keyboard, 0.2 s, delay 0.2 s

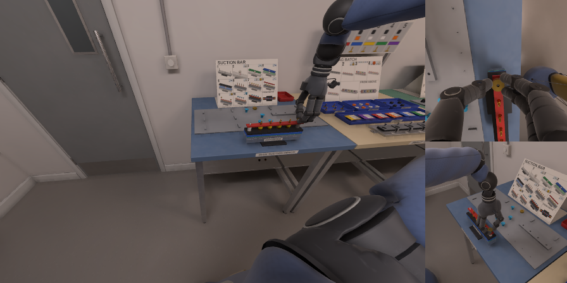R 400 321 574, 1 100 -1, -2 -1 -100, 16, tips 0 -19 176, 15 17 178, -15 22 178. Base. Camera 428, 0 63 78, 100 0 0

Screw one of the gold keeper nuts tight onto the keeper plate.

> d1 s1 e20 x15 index 0 -1 -1 middle 0 -1 -1
